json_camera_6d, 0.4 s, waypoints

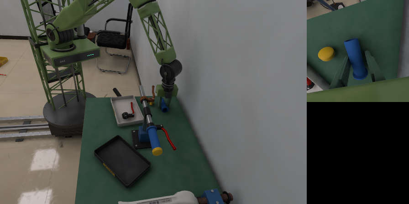R 58 24 1075, -12 77 63, 97 -4 24, 40. Camera 694, 12 -77 -63
{"arm": {"position": [0.058, 0.024, 1.075], "rotation": [-0.205, -0.640, 0.740, 0.971, -0.039, 0.235], "gripper": 0.040}}

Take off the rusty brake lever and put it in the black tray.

{"arm": {"position": [0.058, 0.024, 1.075], "rotation": [-0.205, -0.641, 0.740, 0.971, -0.039, 0.235], "gripper": 0.032}}
